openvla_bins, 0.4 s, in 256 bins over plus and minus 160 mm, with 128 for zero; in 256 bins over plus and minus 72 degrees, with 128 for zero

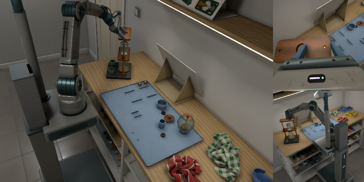R -86 -398 1550, 65 57 51, 0 67 -75, 83. Base. Camera 1024, 7 -78 -63

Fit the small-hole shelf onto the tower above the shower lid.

127 138 136 128 128 128 171 128 128 128
